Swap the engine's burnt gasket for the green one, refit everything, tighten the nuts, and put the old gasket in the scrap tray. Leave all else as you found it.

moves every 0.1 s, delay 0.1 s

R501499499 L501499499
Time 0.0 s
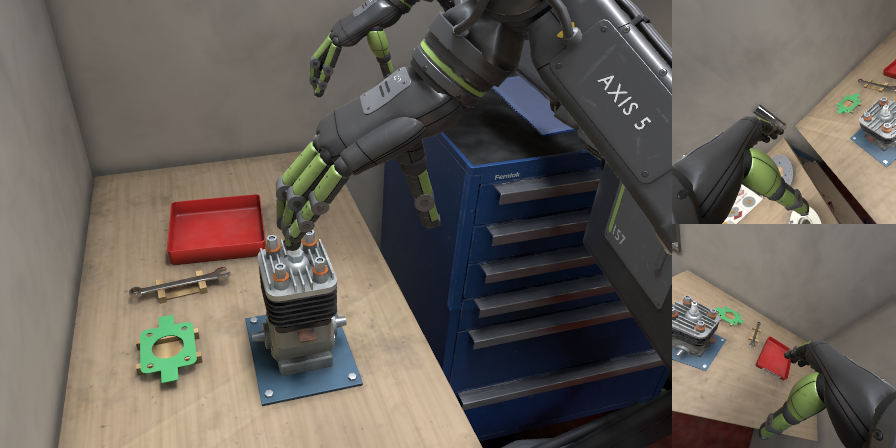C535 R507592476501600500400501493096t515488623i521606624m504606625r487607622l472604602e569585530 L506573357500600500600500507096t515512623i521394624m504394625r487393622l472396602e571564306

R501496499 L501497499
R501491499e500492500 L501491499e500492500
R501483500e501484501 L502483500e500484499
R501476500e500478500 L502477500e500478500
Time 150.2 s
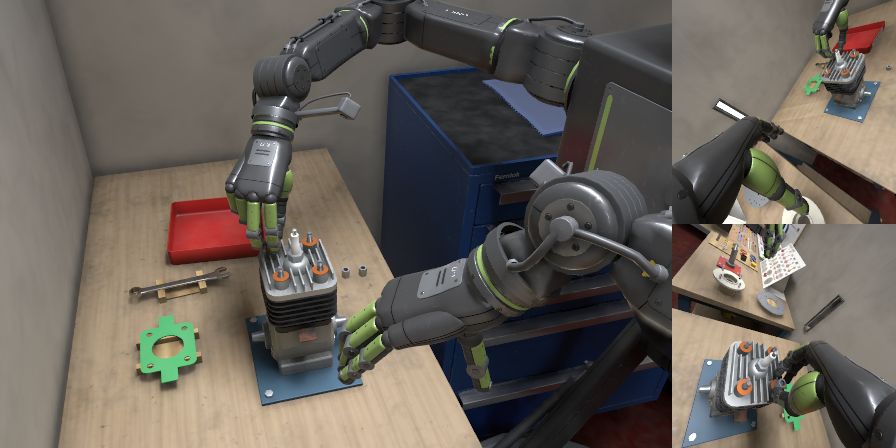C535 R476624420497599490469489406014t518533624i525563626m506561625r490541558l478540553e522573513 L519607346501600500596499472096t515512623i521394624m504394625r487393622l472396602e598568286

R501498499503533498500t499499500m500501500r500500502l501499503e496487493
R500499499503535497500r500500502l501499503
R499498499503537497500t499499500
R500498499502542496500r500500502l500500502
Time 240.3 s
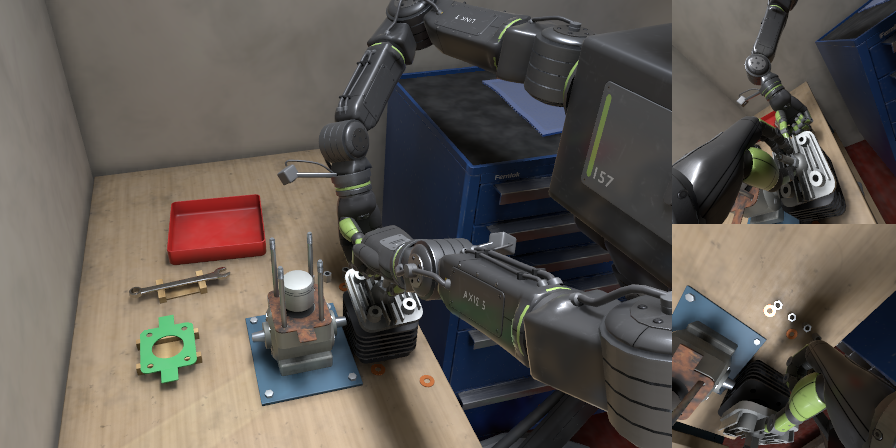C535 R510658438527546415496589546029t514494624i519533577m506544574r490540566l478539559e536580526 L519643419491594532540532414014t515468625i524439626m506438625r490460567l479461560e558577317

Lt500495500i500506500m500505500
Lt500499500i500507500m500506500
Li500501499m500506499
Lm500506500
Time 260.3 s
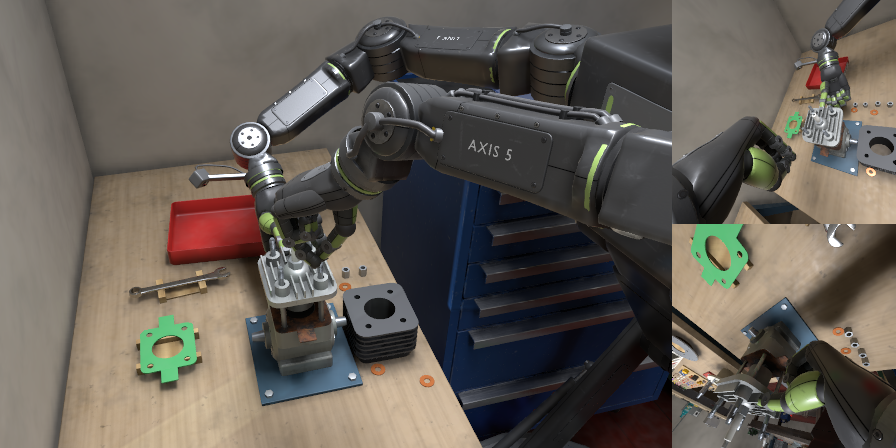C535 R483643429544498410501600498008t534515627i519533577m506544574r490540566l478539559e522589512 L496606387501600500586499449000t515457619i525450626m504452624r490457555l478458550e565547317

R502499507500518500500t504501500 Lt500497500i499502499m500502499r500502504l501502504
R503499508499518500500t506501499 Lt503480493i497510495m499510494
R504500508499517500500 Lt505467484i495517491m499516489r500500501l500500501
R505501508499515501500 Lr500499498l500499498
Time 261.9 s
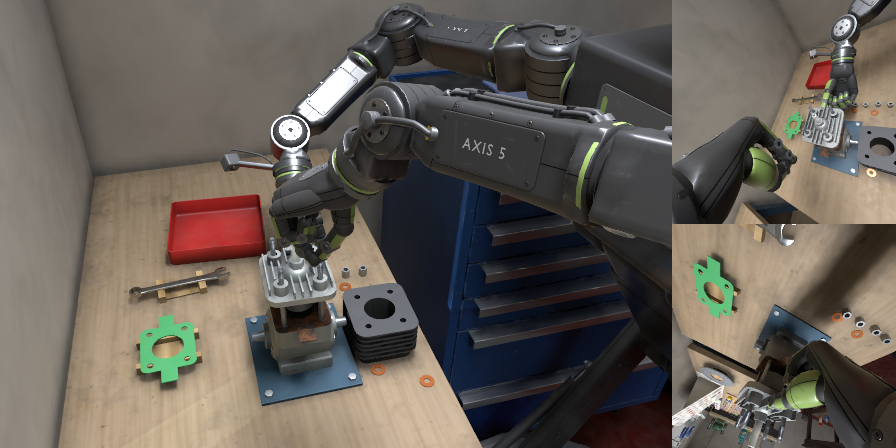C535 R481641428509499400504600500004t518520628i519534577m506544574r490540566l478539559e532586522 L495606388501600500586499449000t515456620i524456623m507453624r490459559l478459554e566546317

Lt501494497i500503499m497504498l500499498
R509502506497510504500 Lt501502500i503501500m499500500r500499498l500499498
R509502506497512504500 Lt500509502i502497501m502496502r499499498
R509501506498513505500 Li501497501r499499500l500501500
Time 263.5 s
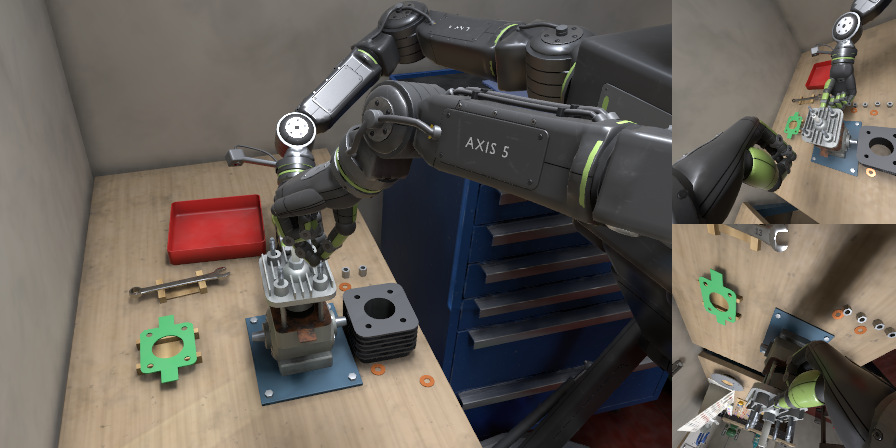C535 R479640427499500400505600500000t509524627i520535578m506544574r490540566l478539559e533585523 L496606388501600500586499449000t515457620i525450625m504452625r490456555l478458550e566546317

Rt506497501 Lt502482493i497510496m499509495l501502503
Lt504468484i494517491m499516489r500500502l501500502
R505499506 Lr500499498l500499499
R502499506 Lt502484492i496510495m501507495l500499498
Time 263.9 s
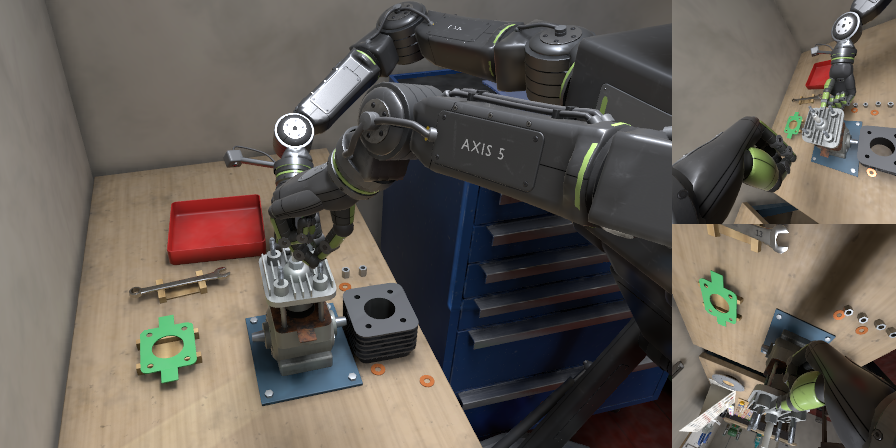C535 R478640427498499400506600499000t505523627i519534577m506544574r490540566l478539559e533585523 L495606387501600500586499449000t515456619i525453625m503454623r490458559l478460553e566546317

Rt505498501 Lt501493496i499507497m499504498
R502500506 Lt499501500i500503500m498499501r499499498l500499498
Lt497509502i500498501m499496503r499499498l500499498
Lt498511503i500497501m501495503l500499499
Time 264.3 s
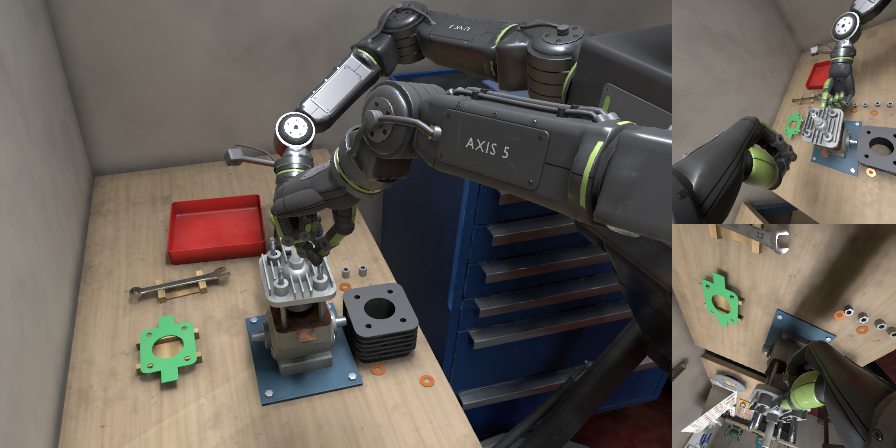C535 R477640427497500400505600500000t504525626i520535578m506544574r490540566l478539559e532585523 L496606387501600500586499449000t516453618i525451625m504455623r490457556l478458551e566546317

Lr500501502l501501502
R503500506t504498501 Lr500501503l501502503
R501499506 Lt501490497i498506498m500505497r500502504l501502504
R501499506 Lt503474489i495514494m499513492r500501502
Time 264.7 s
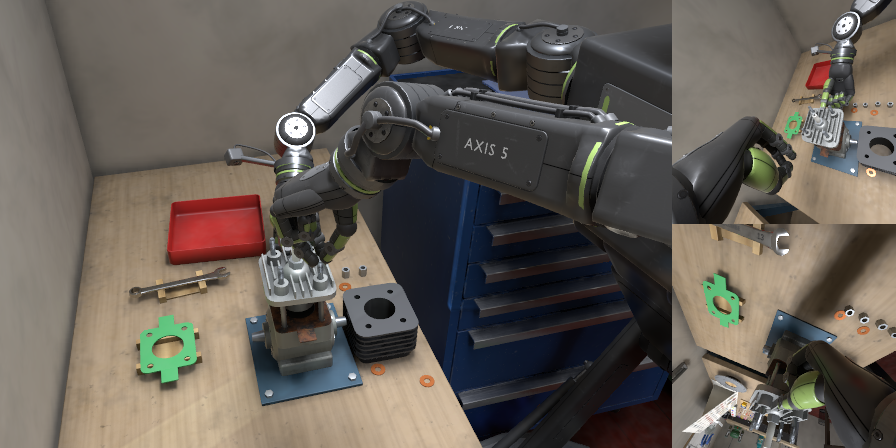C535 R477640427497500400505600499000t503525626i520535578m506544574r490540566l478539559e533585523 L495606387501600500586499449000t514463621i525449626m505450625r490457557l478459552e566546317

Lt505466482i494518491m498517489r501500500l500499500
Lt504473486i495513493m498514491r500499498l500499498
Rt503499501 Lt502482490i497509496m496510494r500499497
Lt501490494i500506497m497506496l500499498
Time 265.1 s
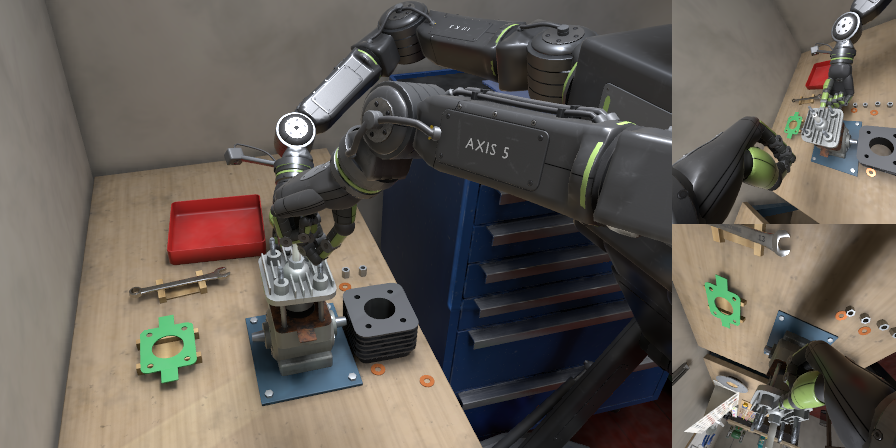C535 R477640427496499400504600499000t501526626i520535578m506544574r490540566l478539559e532585523 L496606387501600500586499449000t515455620i522452625m507452624r490458558l478459553e566546317

R503500506498506504500 Lt500498498i501502499m496502499r500499498l500499498
R503500507498508503500 Lt499507501i499496502m497497502r500499498l500499498
R503499507498509503500 Lt499509502i500496502l500500499
R503499507498509504500t503499501 Lr500501502l501501502
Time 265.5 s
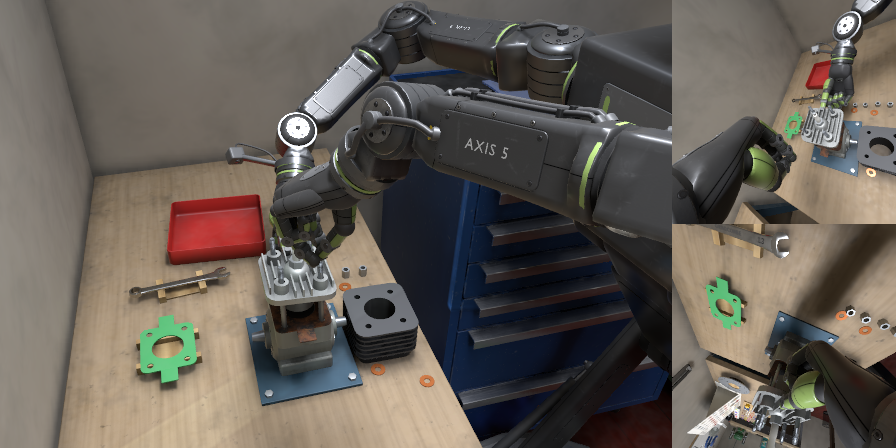C535 R476640427493500400504600499000t499526626i520536578m506544574r490540566l478539559e533585523 L495606387501600500586499449000t515456619i525451625m504452624r490457555l478458550e566546317

R504500507497508504500 Lt500499500i499502499m500501499r500501504l501501503
Lt503481493i497511495m499510494r500501504l501501503
Lt505467484i494517491m499516489r500500501
Lt505469484i495515492m500515490r500500499l500500499
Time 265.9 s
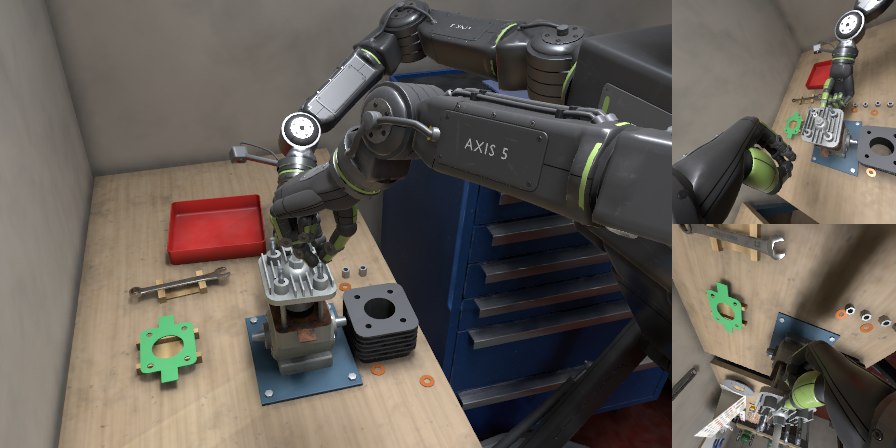C535 R475640427489500401505600499000t497526625i519536578m506544574r490540566l478539559e533585524 L495606387501600500586499449000t515459620i524452625m504452624r490458558l478459553e566546317

Lt503481490i495510495m501508495r500499497l500499498
R504499507498507504500t504499501 Lt501490494i498509496m499505497
R504499507498509504500 Lt500498498i501507498m499501500r500499498l500499498
R503500507497510505500e507496506 Lt499506501i501502500m500497502r499499498l500499498
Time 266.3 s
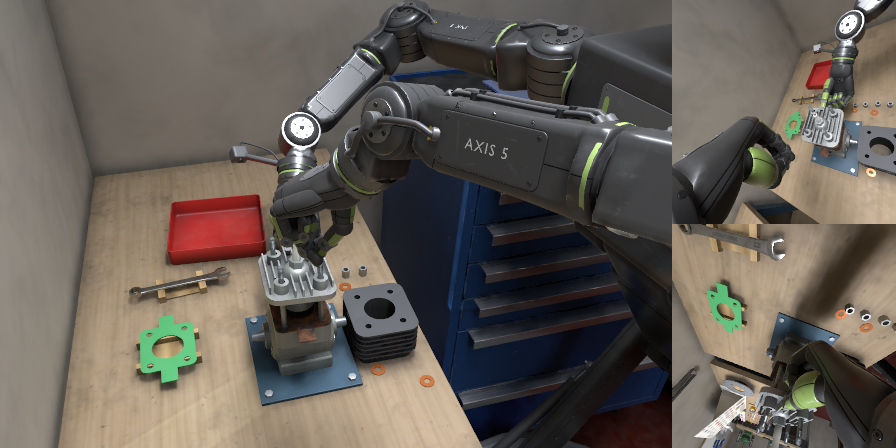C535 R475640427488500401505600500000t496527625i519536578m506544574r490540566l478539559e534585524 L495606387501600500586499449000t516451618i523450625m505456622r490457556l478458551e566546317

R504499507497510505500 Lt499513503i501497501m502494504r499499498
R505499507t507499502 Lt498511503i500497501m501494503r500500501l501501501
Rt505499502 Lr500501503l501502503
Lr500502504l501502504
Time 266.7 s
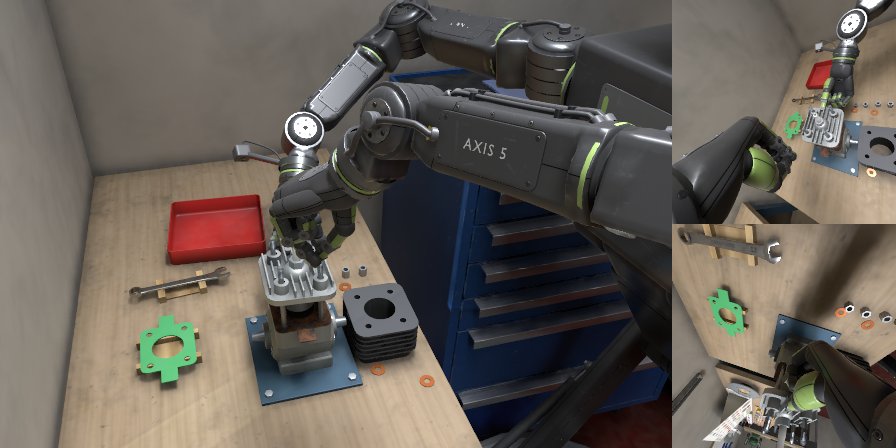C535 R474640427484500401506600499000t491527623i519535578m506544574r490540566l478539559e534583524 L495606387501600500586499449000t515458619i525451625m505453624r490456555l478458550e566546317

Lt501489496i498506498m499506497r500502504l501501503
Lt503473489i495514494m499513492r500501502
R506500507498508505500 Lt505466482i494518490m499517488r500500499l500499499
R506500507497510505500t504499501 Lt504474486i495513493m499514491r500499497l500499498
